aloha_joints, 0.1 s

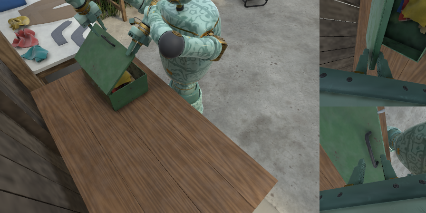R joints 141 27 -111 76 -99 145 79, 467 -179 373, -34 0 -94, -94 -2 34, 35. L joints 128 7 -85 126 124 -131 75, 408 -9 305, 73 2 -69, -69 -1 -73, 20. Torso joints 256. Base. Camera 730 670 863, -35 -48 -81, -79 61 -2
[2.241, 0.128, -1.481, 2.201, 2.166, -2.293, 1.304, 0.18, 2.465, 0.480, -1.933, 1.332, -1.736, 2.539, 1.384, 0.32, 0.256, 0.000, 0.000, 0.000]

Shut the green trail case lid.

[2.241, 0.129, -1.480, 2.200, 2.166, -2.293, 1.302, 0.18, 2.441, 0.502, -1.909, 1.371, -1.732, 2.508, 1.431, 0.32, 0.256, 0.000, 0.000, 0.000]
